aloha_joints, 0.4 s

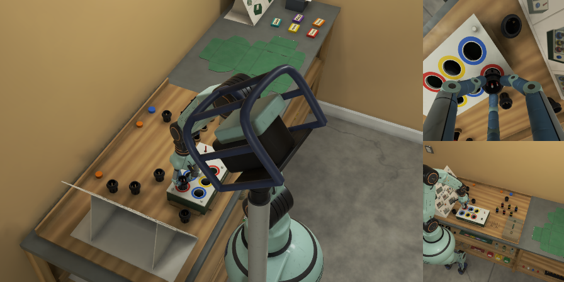R joints 18 13 131 8 30 -49, 345 -98 981, 4 4 -100, 91 41 5, 29, tips 0 -23 146, 19 11 147, -20 12 146. Torso joints 314. Base. Camera -200 836 2313, 29 -63 -72, -90 -44 2
[0.309, 0.228, 2.285, 0.147, 0.532, -0.858, 0.21, 0.000, -0.023, 0.146, 0.019, 0.011, 0.147, -0.020, 0.012, 0.146, 0.314, 0.000, 0.000, 0.000]

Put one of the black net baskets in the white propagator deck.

[0.306, 0.301, 2.300, 0.172, 0.444, -0.884, 0.10, 0.000, -0.014, 0.142, 0.009, 0.004, 0.142, -0.007, 0.004, 0.140, 0.314, 0.000, 0.000, 0.000]
